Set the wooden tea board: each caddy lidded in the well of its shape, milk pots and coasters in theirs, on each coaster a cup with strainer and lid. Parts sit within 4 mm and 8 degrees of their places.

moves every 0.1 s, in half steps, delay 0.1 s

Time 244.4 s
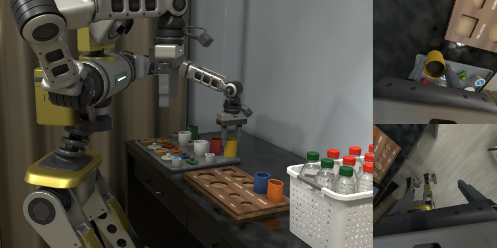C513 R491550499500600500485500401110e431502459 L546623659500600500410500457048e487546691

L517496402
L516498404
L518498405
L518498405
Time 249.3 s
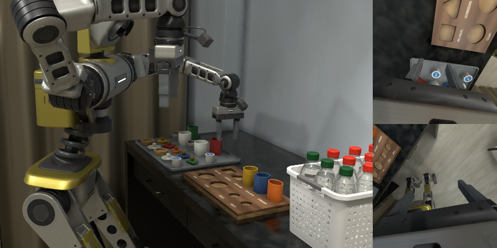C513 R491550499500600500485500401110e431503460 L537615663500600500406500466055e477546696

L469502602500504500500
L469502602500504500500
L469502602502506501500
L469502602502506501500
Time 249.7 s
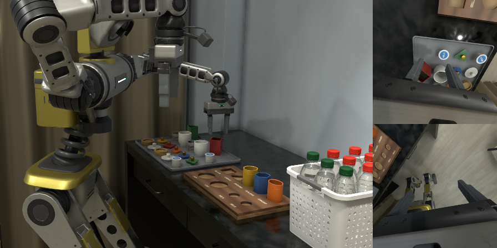C513 R491550499500600500485500401110e431503460 L531616682500600500405500469055e463549701

L468502604500506500500
L468502604500504500500
L469502602502504501500
L471502604502506501500
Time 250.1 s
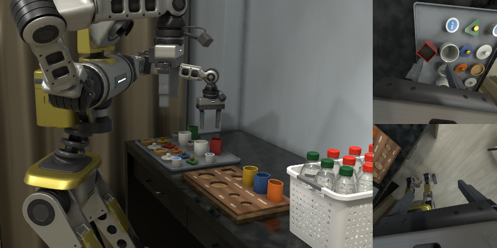C513 R491550499500600500485500401110e431503460 L523616707500600500404500473055e453550703

L469504602500506500500
L469502602501506498500e484510498
L469502602501506498500
L469502602
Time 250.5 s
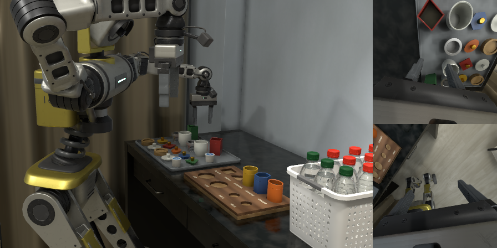C513 R490550499500600500485500401110e431503460 L517616727501600499403500477055e450552703

L470504601502504501500
L475506592502506501500
L477510579502506501500
L483514558502506501500
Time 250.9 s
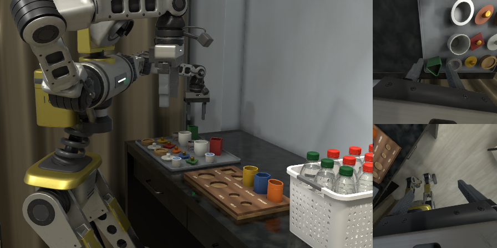C513 R491550499500600500485500401110e431503460 L511618749500600499402500481055e456550703

L489516537
L495510519501502498500
hold
hold
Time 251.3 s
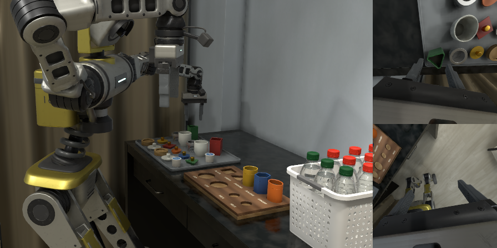C513 R491550499500600500485500401110e431503460 L510620752500600500402500482055e460550702

L500500500
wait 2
L500516500
L500532500
L502544501
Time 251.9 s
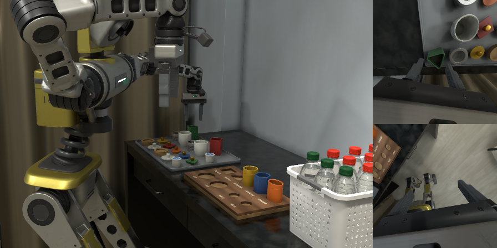C513 R490550499500600500485500401110e431503460 L509622752500600500402500482055e461550702

L501546498
L500538500
L499526502
L500516500
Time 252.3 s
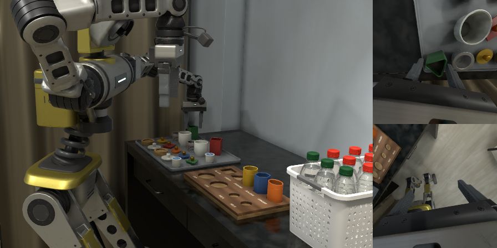C513 R491550499500600500485500401110e431503460 L510631752500600500402500482055e466552701

L500508500
hold
hold
hold
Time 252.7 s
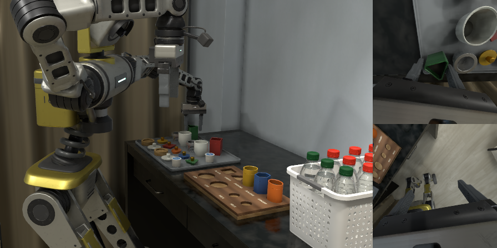C513 R491550499500600500485500401110e431503460 L510633752500600500402500482055e466552700

L500500500500500500486
hold
hold
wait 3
L500486500
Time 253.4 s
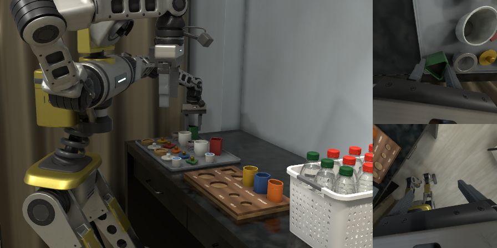C513 R491550499500600500485500401110e431503460 L510633752500600500402500482046e466552700

L501470498
L501448496500498500500
L504432488
L511428463499496502500
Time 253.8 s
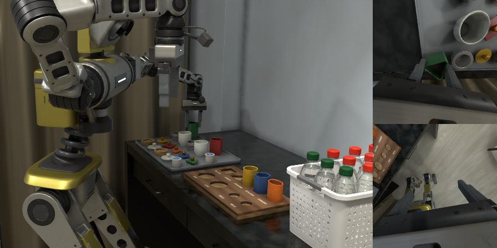C513 R491550499500600500485500401110e431503460 L510624751500600500402500482046e460550702

L519436436499496502500
L525456416500496500500
L528476405500494500500
L530490399500494500500
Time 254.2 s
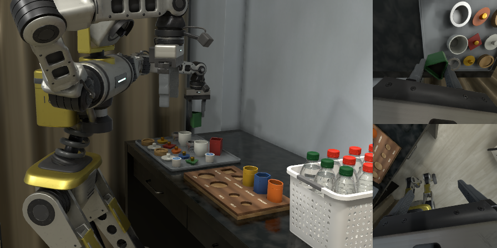C513 R490550499500600500485500401110e431503460 L514612737500600500402500479046e450551703

L529496396
L529500396497496500500
L531500398497494500500
L531500398
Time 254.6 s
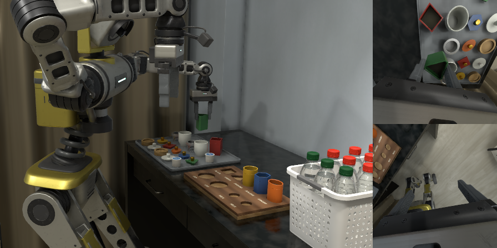C513 R491550499500600500485500401110e431503460 L522611712500600500403500474046e450550703

L528500398500496500500
L528498398500494500500
L530498399497494500500
L531498398497496500500
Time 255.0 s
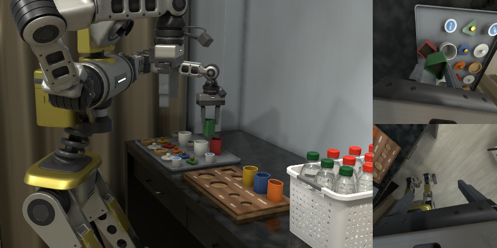C513 R491550499500600500485500401110e431503460 L528611690500600500404500471046e458549702

L530498399500496500500
L530498399500494500500
L530498399
Re500500500 L530498399498496499500e568488474
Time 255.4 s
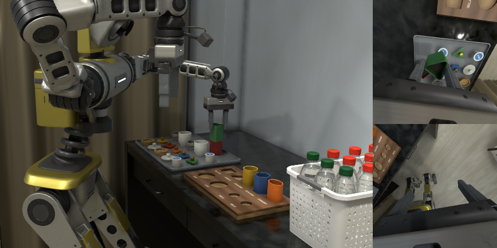C513 R491550499500600500485500401110e431503460 L534611671500600500405500467046e471548699

L530498399500494500500
L530496399500494500500
L530500399500496500500
L530500399498496499500
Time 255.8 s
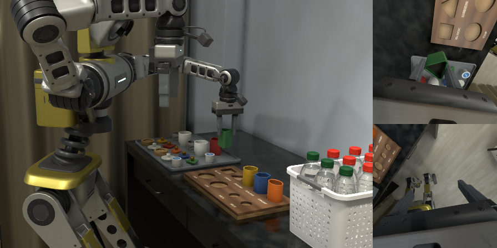C513 R491550499500600500485500401110e431503460 L541611649500600501407500464046e486546691

L530504399498494499500
L527516402e568496439
L527528410500496500500
L521544433500494500500
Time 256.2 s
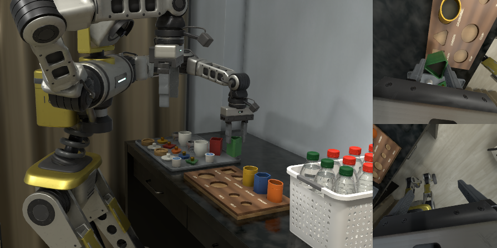C513 R491550499500600500485500401110e431503460 L547613627500600500408500461046e501546678

L513554457
L506550482498496499500
L501538496
L500520500
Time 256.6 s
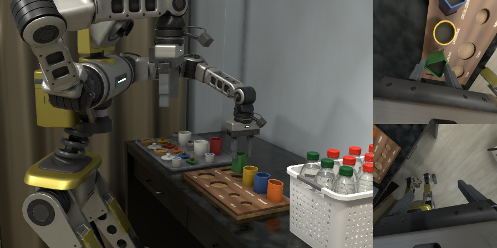C513 R491550499500600500485500401110e431503460 L550623619500600500409500458046e505550673

hold
hold
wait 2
L500506500
L498512499
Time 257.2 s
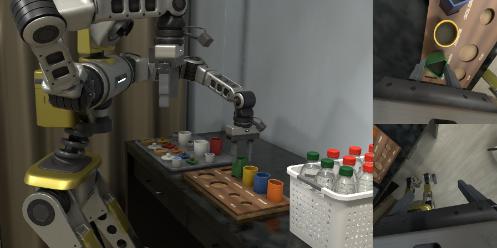C513 R491550499500600500485500401110e431503460 L550625619500600500409500458046e505551673

L498514499
L500512500
L500512500
L500508500
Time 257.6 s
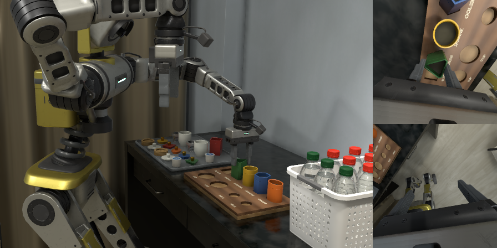C513 R491550499500600500485500401110e431503460 L550628619500600500409500458046e506552672

L500504500
hold
hold
L500500500500498500510
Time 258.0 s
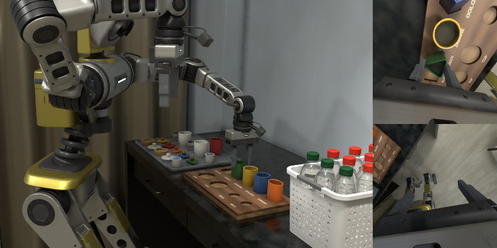C513 R491550499500600500485500401110e431503460 L550629619500600500409500458046e506552672

hold
L500500500500500500500
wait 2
L500482500
L499462504
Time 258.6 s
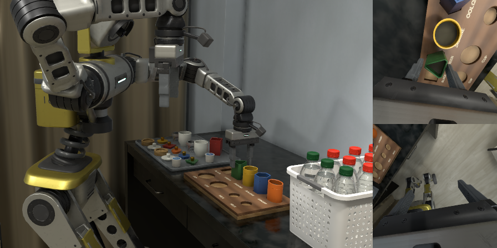C513 R491550499500600500485500401110e431503460 L549629619500600500410500457056e506552672

L496452522
L490456545
L486468570500506500500
L483480588500514500500
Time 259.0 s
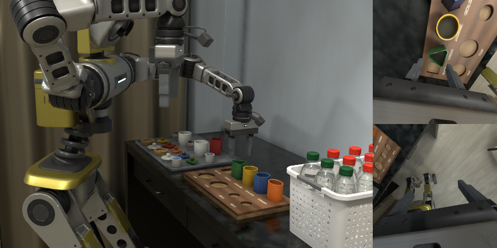C513 R491550499500600500485500401110e431503460 L548619626500600500409500458056e500548680

L482490595500520500500
L481496597502524501500e441496548
L481500597502526501500e441496543
L481500597500526500500e441498538
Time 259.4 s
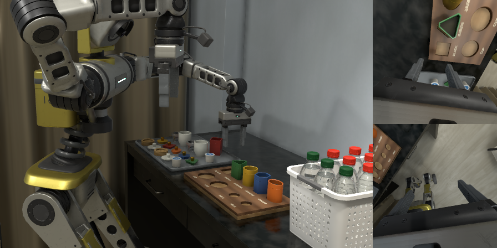C513 R491550499500600500485500401110e431503460 L544617646500600500404500473056e487548691

L481500597500526500500
L481498597500524500500
L480500598502524501500
L480500598502526501500
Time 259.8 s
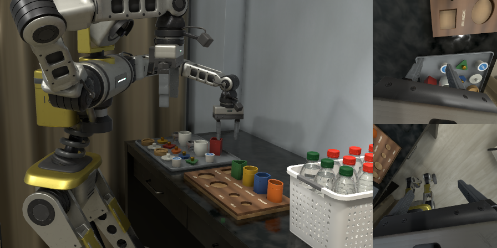C513 R491550499500600500485500401110e431503460 L540617668500600500400500491056e474548698

L481500597500526500500
L481502594500526500500
L482504585500526500500
L487506573502526501500
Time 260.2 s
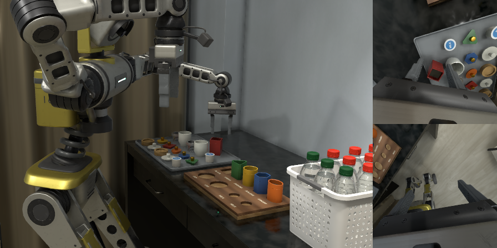C513 R490550499500600500485500401110e431503460 L535617688500600500401500511056e465549701

L490512555502522501500
L492514537500516500500
L497510518501508498500
hold
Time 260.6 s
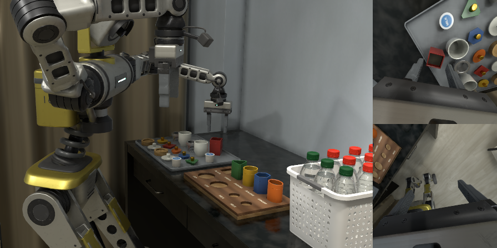C513 R491550499500600500485500401110e431503460 L533620699500600499403500525056e463549701

L500500500
hold
hold
hold
L500516500
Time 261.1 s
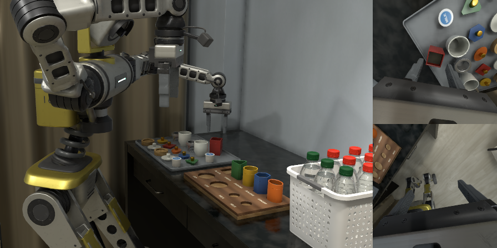C513 R491550499500600500485500401110e431503460 L533620699500600500403500525056e463549701

L500532500
L500544500499502502500
L500548500
L500540500500500500500
